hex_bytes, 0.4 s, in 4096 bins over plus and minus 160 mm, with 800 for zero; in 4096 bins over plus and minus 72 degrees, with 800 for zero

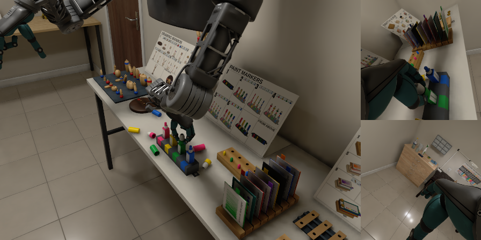R -443 283 742, 0 100 0, -74 0 -67, 96, tips 15 -12 123, 23 106 124, 6 106 125, -10 40 66. L 12 676 898, 1 100 -1, -93 1 37, 18, tips 15 -31 124, 23 -64 125, 6 -63 125, -10 -43 56. Base. Camera 1585, 1 54 84, 100 -1 0

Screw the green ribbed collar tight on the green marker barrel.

8008008008008008000008008008008008008008008008008008008007FF80E7E37F38027CFC187E98EB84281378881C80276F82B800800800800800800
